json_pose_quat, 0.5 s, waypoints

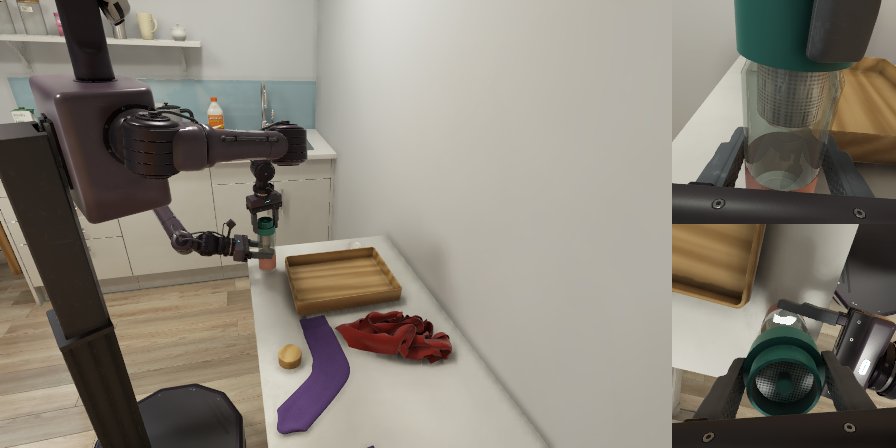R 464 25 175, 0 0 -100, -99 13 0, 64. L 468 23 76, 86 -45 -25, -46 -89 0, 61. Base. Camera -145 -933 794, 62 63 -47, 73 -69 5
{"right": {"position": [0.464, 0.025, 0.175], "rotation": [0.001, -0.660, 0.752, 0.000], "gripper": 0.064}, "left": {"position": [0.468, 0.023, 0.076], "rotation": [0.147, 0.766, -0.187, 0.597], "gripper": 0.061}, "base": [0.000, 0.000, 0.000]}

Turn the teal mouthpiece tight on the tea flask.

{"right": {"position": [0.463, 0.025, 0.175], "rotation": [0.000, -0.389, 0.921, 0.001], "gripper": 0.054}, "left": {"rotation": [0.145, 0.767, -0.186, 0.597], "gripper": 0.052}}
